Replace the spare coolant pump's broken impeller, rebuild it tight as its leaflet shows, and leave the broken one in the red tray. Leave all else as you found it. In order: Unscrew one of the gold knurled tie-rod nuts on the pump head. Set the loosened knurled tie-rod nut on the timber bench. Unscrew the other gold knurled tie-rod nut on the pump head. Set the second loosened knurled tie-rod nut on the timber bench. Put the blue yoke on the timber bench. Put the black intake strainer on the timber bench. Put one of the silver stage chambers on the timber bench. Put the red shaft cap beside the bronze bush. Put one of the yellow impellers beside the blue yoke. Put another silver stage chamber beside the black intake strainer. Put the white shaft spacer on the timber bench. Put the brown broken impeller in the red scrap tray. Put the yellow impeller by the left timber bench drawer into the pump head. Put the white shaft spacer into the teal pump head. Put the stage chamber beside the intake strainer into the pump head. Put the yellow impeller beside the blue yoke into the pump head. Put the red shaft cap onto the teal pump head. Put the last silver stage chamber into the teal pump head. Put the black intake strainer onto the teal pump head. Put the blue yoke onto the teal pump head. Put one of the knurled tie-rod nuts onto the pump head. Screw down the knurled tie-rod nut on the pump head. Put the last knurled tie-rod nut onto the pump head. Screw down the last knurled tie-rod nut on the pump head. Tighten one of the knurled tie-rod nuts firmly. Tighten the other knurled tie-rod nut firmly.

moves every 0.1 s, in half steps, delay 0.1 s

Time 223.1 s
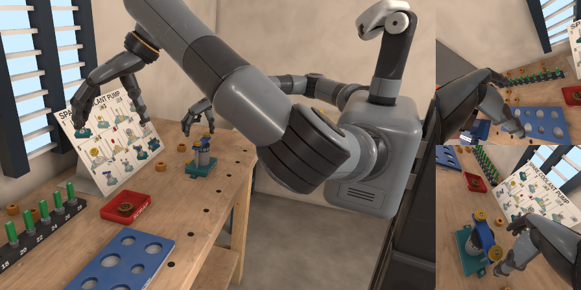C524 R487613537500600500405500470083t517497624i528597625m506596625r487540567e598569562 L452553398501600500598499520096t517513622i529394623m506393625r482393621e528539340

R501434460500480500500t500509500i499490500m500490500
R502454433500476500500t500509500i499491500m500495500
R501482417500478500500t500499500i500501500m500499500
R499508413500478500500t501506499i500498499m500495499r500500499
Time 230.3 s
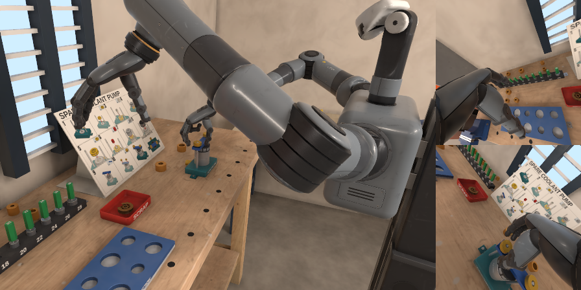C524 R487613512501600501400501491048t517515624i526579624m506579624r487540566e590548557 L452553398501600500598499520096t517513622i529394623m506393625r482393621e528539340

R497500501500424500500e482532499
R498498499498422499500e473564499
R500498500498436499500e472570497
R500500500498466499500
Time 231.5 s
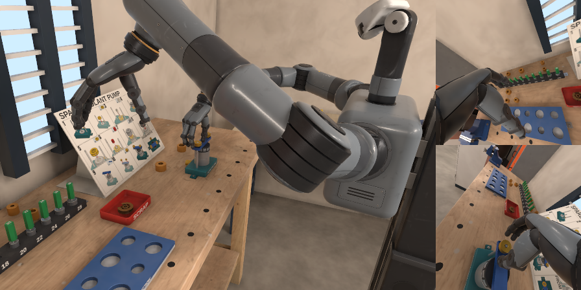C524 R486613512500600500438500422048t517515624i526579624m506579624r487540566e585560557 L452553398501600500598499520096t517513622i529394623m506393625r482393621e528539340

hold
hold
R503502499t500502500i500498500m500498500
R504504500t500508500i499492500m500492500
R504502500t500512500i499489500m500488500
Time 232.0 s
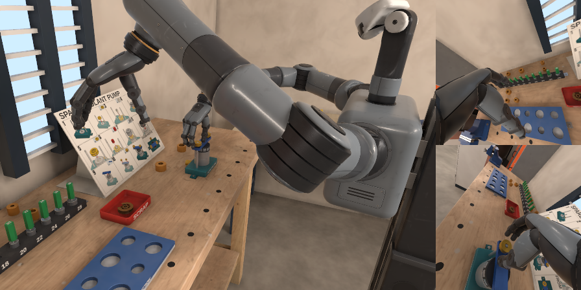C524 R487613512500600500438500422046t517515624i526578624m506578624r487540566e585560557 L452553398501600500598499520096t517513622i529394623m506393625r482393621e528539340

Rt500511500i499489500m500488500
Rt500507500m500496500
R500500500500506500500t500505499i500498500m500498499
R500502500500536500500t501514496i500494498m500494497r500500497
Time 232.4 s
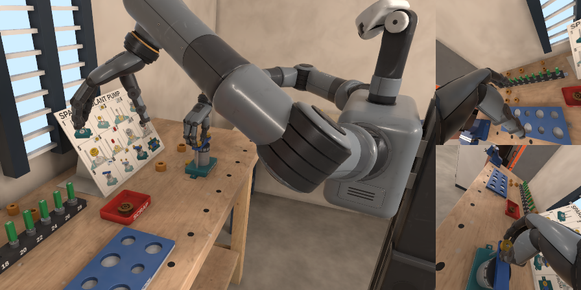C524 R487614512500600500438500422025t517526624i525567625m506567625r487540566e585560557 L452553398501600500598499520096t517513622i529394623m506393625r482393621e528539340

R502502501500568500500t502521493i499491497m500490496
R501500498500580500500t502512496i500494498m500495498r500500497
R499500497500582500500t503513496i499493498m500494498r500500497e517496507
R499500497500586500500t503517495i499491497m500492497r500500497e504530505
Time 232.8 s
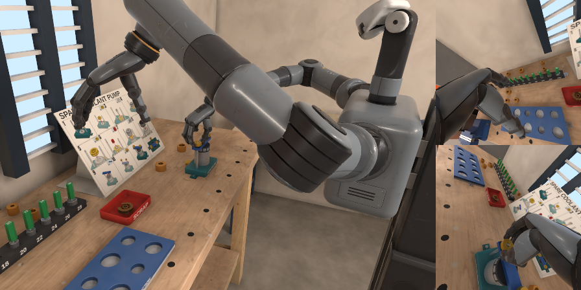C524 R487614512501600501408501460022t516528623i525567624m506566624r487540563e590556559 L452553398501600500598499520096t517513622i529394623m506393625r482393621e528539340

R499500497500594500500t504520494i499490497m500491497r500500497e484540496
R498500499500602500500t504521493i499489497r500500497
R498498499501574503500t505523493i499488497m500489497
Rr500501498
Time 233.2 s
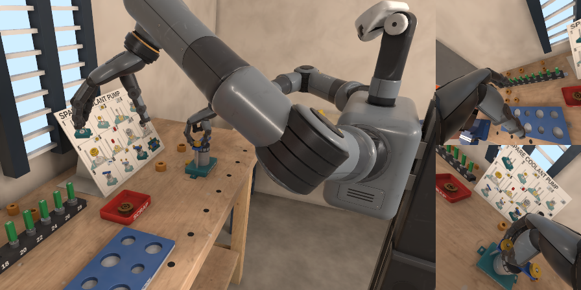C524 R487614512500600500404501527021t515528623i525566624m506565624r487540559e587562558 L452553398501600500598499520096t517513622i529394623m506393625r482393621e528540340

hold
hold
R498500499501546498500r500501499
R498502499499592497500
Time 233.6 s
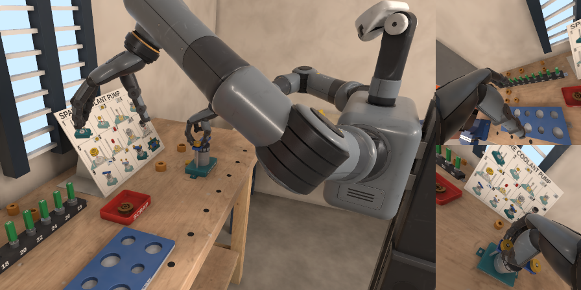C524 R487614512500600500407500537021t516528623i525566624m506565624r487541558e586563557 L452553398501600500598499520096t517513622i529394623m506393625r482393621e528540340

R496502500501610498500e420508450
R497500501503604499500
R498500499503566499500
Rt507524492r500501499
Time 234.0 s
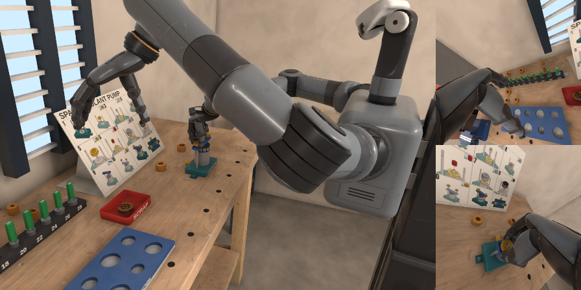C524 R487614512500600500456500590020t514528623i525565624m506565624r487542557e571565548 L452553398501600500598499520096t517513622i529394623m506393625r482393621e528539340

R500500500500504500500
hold
R500500500500508500500
R500502500498542499500e473474474 Le500500500
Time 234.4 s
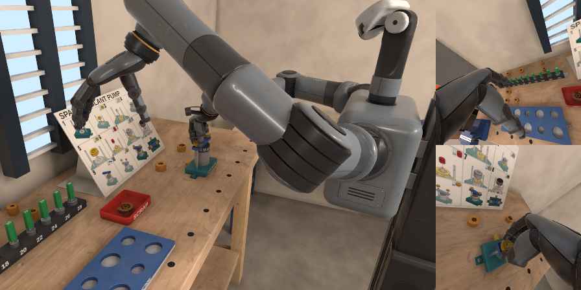C524 R487614512500600500460499592020t515528623i525565624m506565624r486543556e569565546 L452553398501600500598499520096t517513622i529394623m506393625r482393621e528539340

R499502502498576499500e453440448
R497502501501594498500e446428428
R499502502501592498500e452434424
R500500500500558500500t508524492m500488495
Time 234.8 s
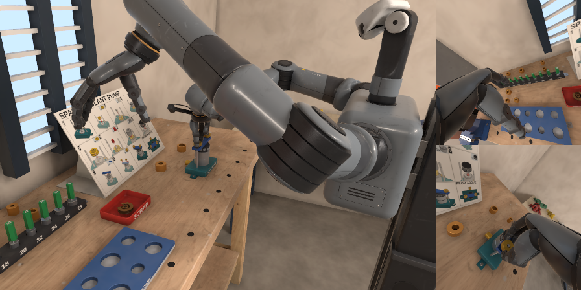C524 R486614512500600500506500600020t515528623i525565624m506565624r486543556e561555536 L452553398501600500598499520096t517513622i529394623m506393625r482393621e528539340

R500500500500522500500
hold
hold
Rt507518495i499492498m500491497e502486496
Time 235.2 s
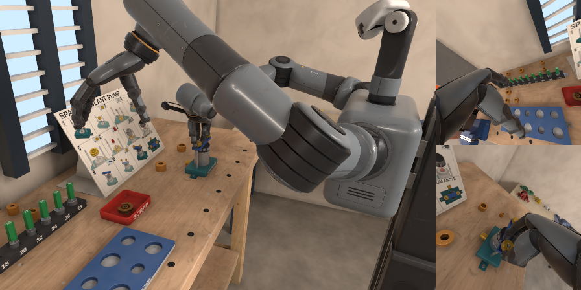C524 R486614512500600500531500595021t515528623i525565624m506566624r486543556e557551530 L452553398501600500598499520096t517513622i529394623m506393625r482393621e528539340

R502498501t502506499i500497499m500497499
Rt500499500i500501500m500501500
R502496501500494500500t500499500i500501500m500501500
R500496500500456500500t500499500i500502500m500502500e521484525
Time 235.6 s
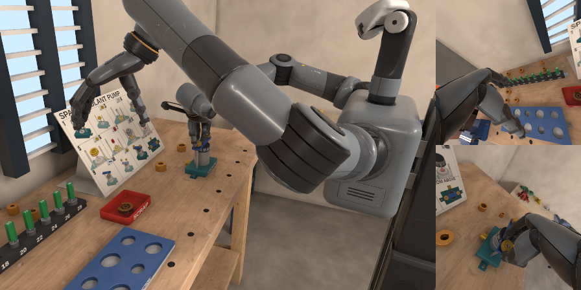C524 R486614512500600500531500595023t514526623i525566624m506567625r486543556e557549530 L452553398501600500598499520096t517513622i529394623m506393625r482393621e528539340

R500498500499418502500t500498500i500502500m500502500
R503498499499398502500t501494500i501506500m500505500r500499502e557476562
R504500502500394500500t502488500i501511501m500511500r500499505
R502500501500394500500t502490500m500509500r500499505
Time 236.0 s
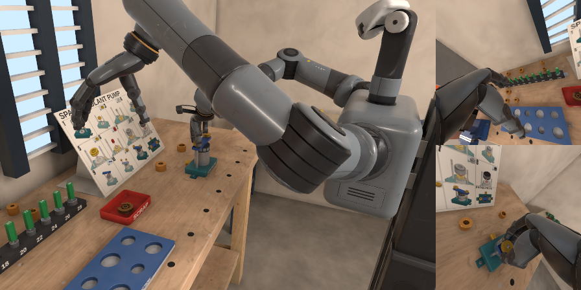C524 R486613512500600500470500596033t515522623i526571624m506572625r487542557e565545538 L452553398501600500598499520096t517513622i529394623m506393625r482393621e528539340

R500500500498394499500t501495500r500499505e574494560
R500500500497394501500t501499500i500502500r500499505
R500500500499394502500r500499505e571500545
R502500501499396502500
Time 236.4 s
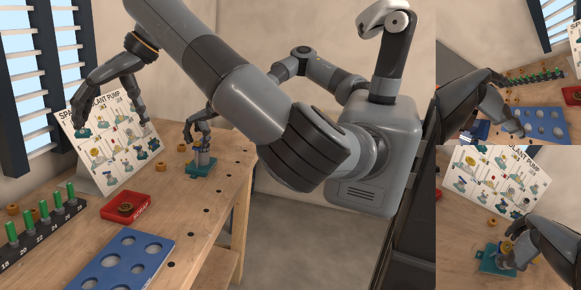C524 R486613512501600500416501555048t516514623i526578625m506579625r487541563e580544551 L452553398501600500598499520096t517513622i529394623m506393625r482393621e528539340

R502498501497398501500
R499498502497410501500
R496498503499422502500
R497498501499426502500
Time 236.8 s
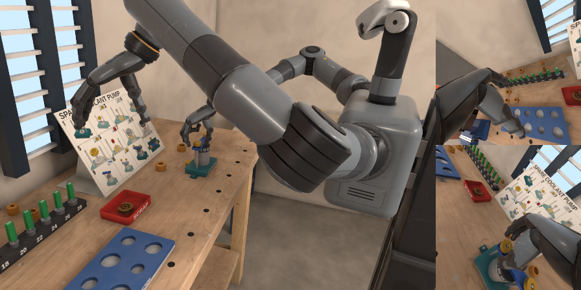C524 R487613512501600501403501477048t517514623i526579625m506579625r487540566e589544556 L452553398501600500598499520096t517513622i529394623m506393625r482393621e528539340

R498498499500424500500e486540504
R498498499500422500500e477574506
R500500500498434499500e474580502
R502500501498464499500
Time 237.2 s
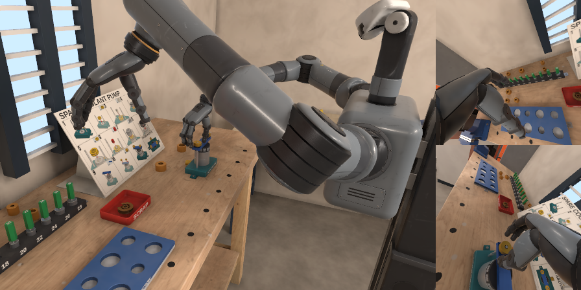C524 R486613512500600501430500429048t517514623i526579625m506579625r487540566e587553557 L452553398501600500598499520096t517513622i529394623m506393625r482393621e528539340

R502500501498488499500
R501498498500498500500
hold
R502502501t500505500i500495500m500495500
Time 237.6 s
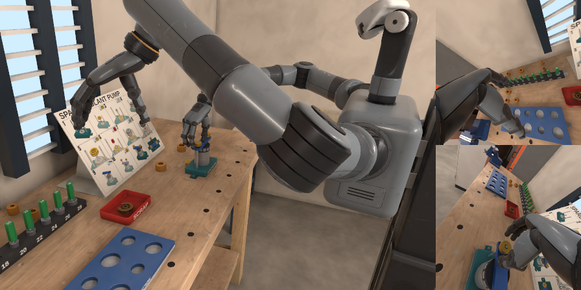C524 R486613512500600500438500422048t517514623i526579625m506579625r487540566e585558556 L452553398501600500598499520096t517513622i529394623m506393625r482393621e528539340

R503504504t500510500i499489500m500490500
R504504505t500512500i499487500m500488500
Rt500511500i499494500m500488500
Rt500508500i499494500m500494500
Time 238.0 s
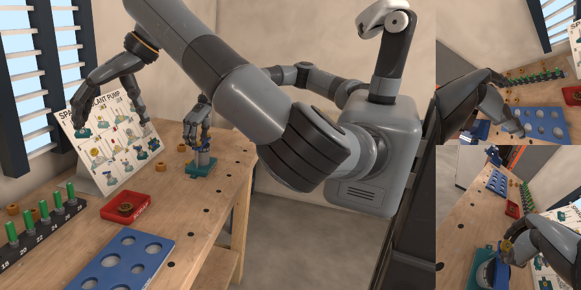C524 R487614512500600500438500422026t517525623i525568625m506568625r487540566e585558557 L452553398501600500598499520096t517513622i529394623m506393625r482393621e528539340

Rt500499500i500496499m500499499
R500500500500514500500t501508498i499492498m500496498r500500498
R500500500501544498500t502515495i499490496m500493496r500500497e524464506
R502500501503570499500t502517495m500493497
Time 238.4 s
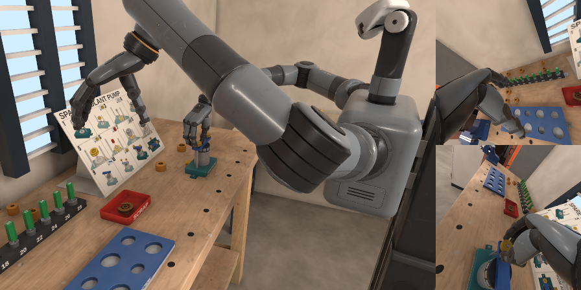C524 R487614512500600500431500427022t516526624i525565625m506565624r487541565e586558557 L452553398501600500598499520096t517513622i529394623m506393625r482393621e528539340

R502500501502580501500t504517495i499491497r500500497
R501498498499580502500t506519495i499489497m500491497r500500497e517498507
R501498498499580502500t508522493i499487496m500490496r500500497e503534506
R500500500500590500500t507523493m500489496r500500497e486552501
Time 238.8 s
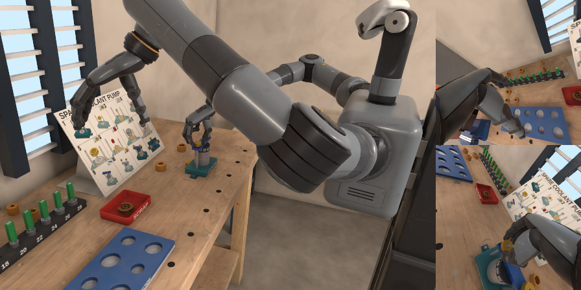C524 R487614512501600500403501476021t514527623i525564624m506566624r487541561e590552558 L452553398501600500598499520096t517513622i529394623m506393625r482393621e528539340

R499500502500600500500m500488495
R498500504501574503500t509522493r500501497
R500500504501532503500
hold
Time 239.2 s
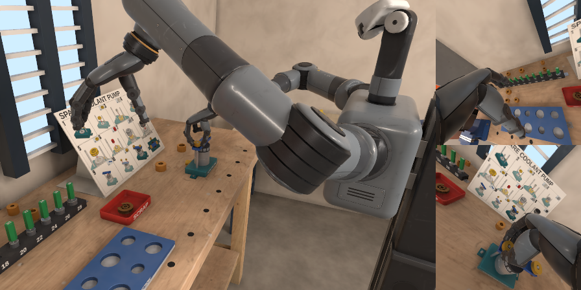C524 R486614511500600500405500532020t516528623i525562624m506566624r487541558e585559557 L452553397501600500598499520096t517513622i529394623m506393625r482393621e528539340

R503498506500502500500t505523492i499492498m500487495r500501499
R504498509 L503498506
Rt504519494i499493498m500488496
Rt501508498i500497499m500495498
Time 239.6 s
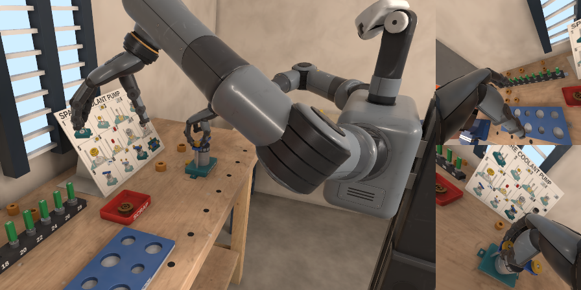C524 R486614511499600500406499533020t517528623i525562624m506567624r486542557e585559557 L452553398501600500598499520096t517513622i529394623m506393625r482393621e528539340

R502498508t500499500i500500499m500500499r500499500
R502496508t500499500i500501500m500501500
R502494508t500498500i500501500m500501500 L501498503
R503474504498498499500t500499500i500501500m500502500 L502498501
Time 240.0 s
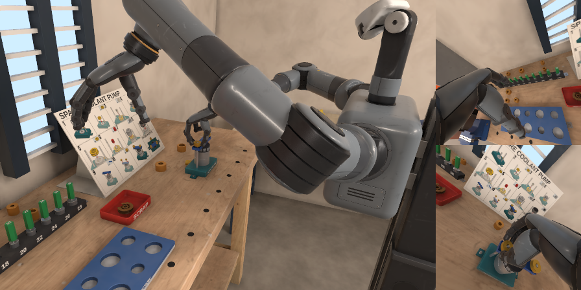C524 R487613512500600501406499533024t517526623i525565624m506568624r487542557e585559557 L452553398501600500598499520096t517513622i529394623m506393625r482393621e528539340

R504448505498492499500t500497500i500503499m500504500r500500501
R512436529500484500500t500491500i501511500m500509500r500499505
R522442561500476500500t500490500i501512500m500509500r500499505 L502500496
R529470586500472500500r500499506e572480523
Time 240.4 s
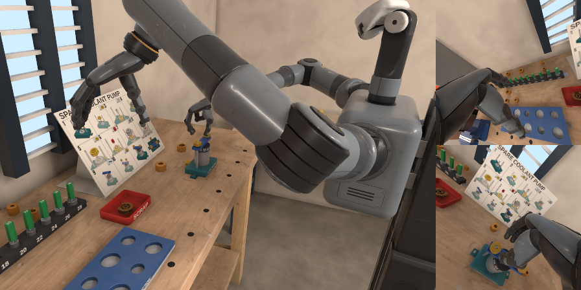C524 R488604515500600500404500528033t517522623i526570624m506573625r487541558e589556558 L452553398501600500598499520096t517513622i529394623m506393625r482393621e528539340

R532502597500472500500r500500505e575488520
R524530574498478499500r500500504
R511546538498484499500
R502536513500468500500
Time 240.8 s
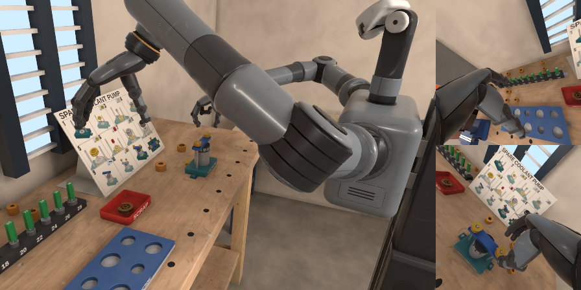C524 R494605534500600500400500508047t517514623i526578624m506579624r487540566e604553562 L452553398501600500598499520096t517513622i529394623m506393625r482393621e529539340

R499514502500442500500
R500500500500428500500 L500500500
R502498501500422500500
R502498501502422501500
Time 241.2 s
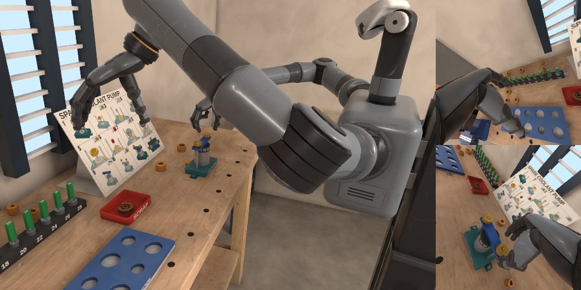C524 R494608534500600500406500465048t517514623i526578624m506579624r487540566e604555563 L452553398501600500598499520096t517513622i529394623m506393625r482393621e529539340

R500500500500424500500 L499500502
R498500499500448500500
R498500499500478500500
hold
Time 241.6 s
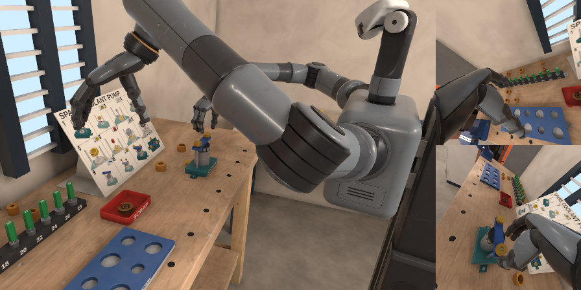C524 R494608534500600500431500428048t517514623i526578624m506579624r487540566e598559562 L452553398501600500598499520096t517513622i529394623m506393625r482393621e528539340

R503498499
hold
hold
R504522502t500505500i500496500m500496500
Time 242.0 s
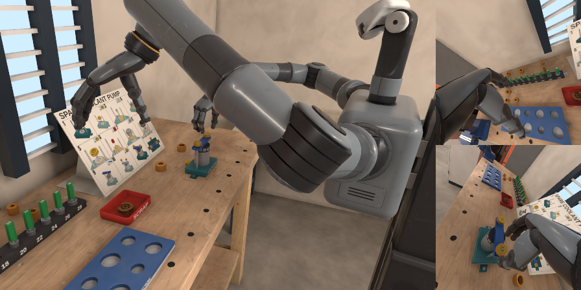C524 R494608534500600500431500427048t517514623i526578624m506579624r487540566e597559561 L452553398501600500598499520096t517513622i529394623m506393625r482393621e528539340

R505540503t500510500i499491500m500490500e504506502
R505530503t500512500i499489500m500488500
Rt500510500i499489500m500488500
Rt500508500i500497500m500495500
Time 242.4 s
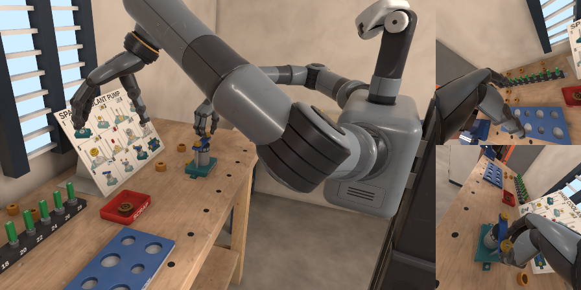C524 R495613535500600500431500427027t517525623i526569624m506568625r487540566e598560562 L452553398501600500598499520096t517513622i529394623m506393625r482393621e528539340

R500500500500506500500t500499500i500501500m500499499
R501502503501536498500t501507498i500497499m500496498r500500499
R501502503501568498500t502517494i499491498m500491496r500500497
R502500501500582500500t502515495i499492498m500492497
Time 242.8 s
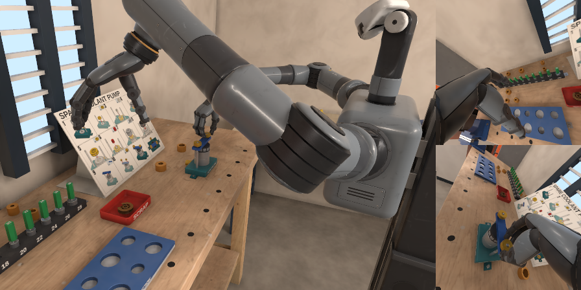C524 R495614535501600501419501441023t517527623i525568624m506567624r487540566e600559562 L452553398501600500598499520096t517513622i529394623m506393625r482393621e528539340

R502500496499584502500t503516495i499490497m500492497r500500497
R501500498499586502500t504519494i499489497m500490496r500500497e516508504
R500500500502594501500m500488495e496536503
R498500504502602501500t507519494r500500497
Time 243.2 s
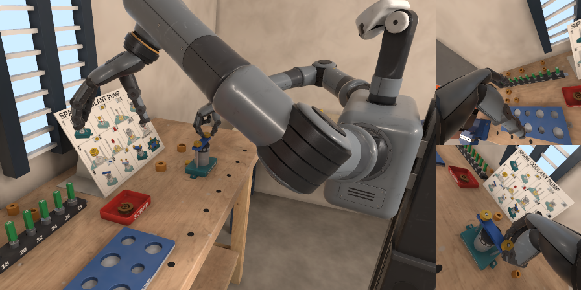C524 R495614534501600500400501492021t514529622i525566624m506567624r487540562e605557563 L452553398501600500598499520096t517513622i529394623m506393625r482393621e528539340

R500500504501574503500
R500498504501532503500t510519494i499492498r500501497
R502498508500510500500
hold
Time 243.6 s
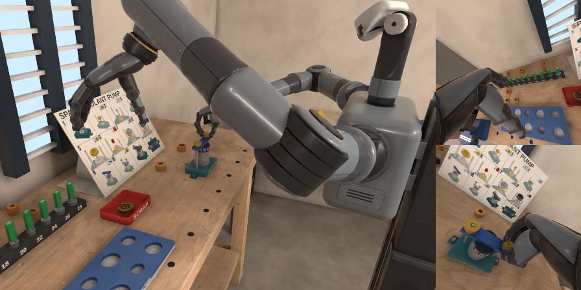C524 R494614533500600500409499541020t517529622i525563624m506568624r487541558e601562563 L451553397501600500598499520096t517513622i529394623m506393625r482393621e528540340

R504498509500504500500t504519494i500495498r500501499
R504500509501538498500 L503498504
R502500508499580497500
R500500504500570500500i499491498m500489496r500501499 L502498501
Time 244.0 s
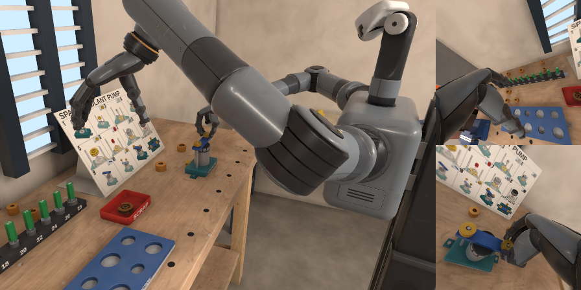C524 R495614534500600500414500551021t518529622i525566624m506567624r487542557e599563562 L452553398501600500598499520096t517513622i529394623m506393625r482393621e528540340

R501500503502532501500
hold
hold
R503500506499548497500
